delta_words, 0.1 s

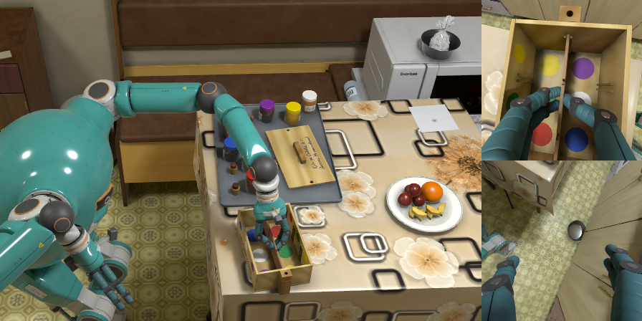R -255 1258 878, 39 92 -6, 53 -28 -80, 126, tips 0 -75 146, 12 74 147, -12 74 147. L 142 1428 1144, 17 93 -32, -96 8 -28, 0, tips 0 8 144, 12 -7 146, -12 -7 146. Base. Camera 2241, 2 70 72, 100 -3 0

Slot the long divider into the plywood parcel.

R right 0 L down 6t500481490i500520489m500521488 B500500500
